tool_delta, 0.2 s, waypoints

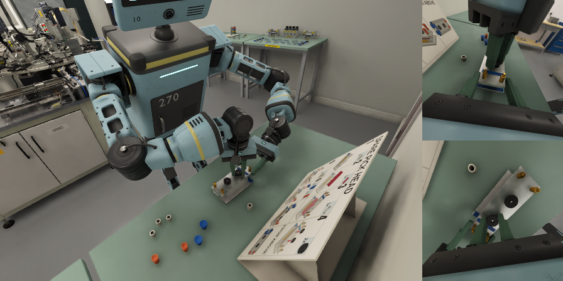R 51 511 487, 1 100 0, -100 1 -6, 24. L 88 526 520, -69 37 -61, -66 1 75, 54. Base. Camera 1424, -5 60 80, 100 9 0

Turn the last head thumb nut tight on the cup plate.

R499501500500500558476 L500500500500500500490 B500500500
